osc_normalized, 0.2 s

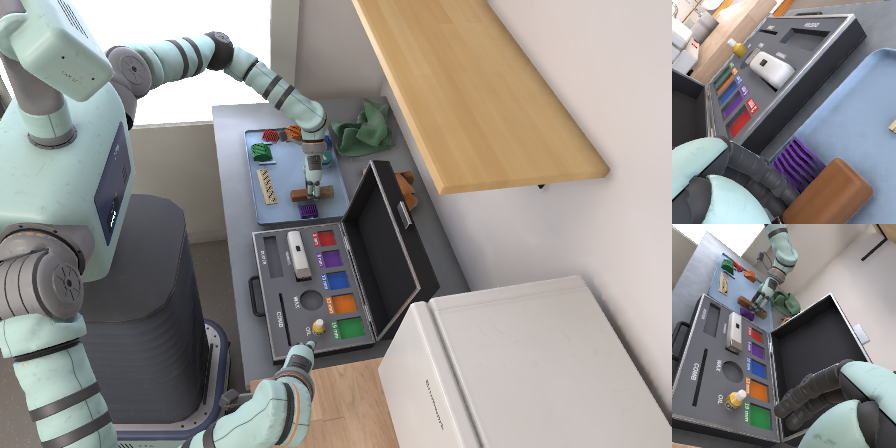R 421 -291 242, 3 10 -99, 35 93 11, 50, tips 13 8 105, 18 70 106, 3 71 105. L 461 298 28, 0 0 -100, -20 98 0, 25, tips 13 -20 105, 18 -57 105, 3 -58 105. Base. Camera 381 -592 1061, 11 60 -79, 99 -3 12

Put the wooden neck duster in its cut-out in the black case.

[0.000, 0.000, 0.000, 0.000, 0.000, 0.000, -0.23, 0.000, 0.000, 0.000, 0.000, 0.000, 0.000, 0.000, 0.000, 0.000, 0.002, -0.002, 0.059, 0.000, 0.000, 0.000, 0.78, 0.000, -0.020, -0.007, 0.000, 0.018, -0.007, 0.000, 0.010, -0.007, 0.000, 0.000, 0.000]
